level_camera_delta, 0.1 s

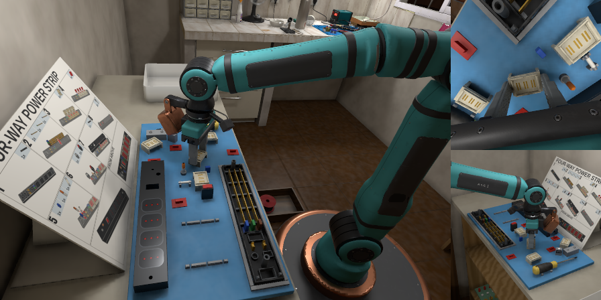R -36 476 592, 0 100 0, -35 0 -94, 50. Camera 514, 5 61 79, 100 -9 0

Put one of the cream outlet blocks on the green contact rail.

R501492499500500500487
